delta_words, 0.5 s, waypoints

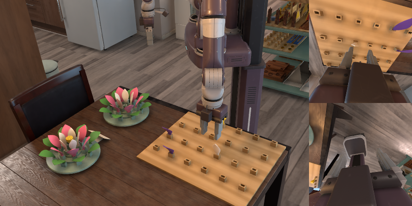R -69 660 1635, 0 100 0, 1 0 100, 94. L 146 746 944, -1 100 1, -78 -2 62, 44. Base. Camera 872, -4 54 84, 100 7 0

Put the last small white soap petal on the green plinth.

R right 0 L right 16 down 18 near 13 tipnear 1 ccw 1 tipright 2 open 1 B500500500
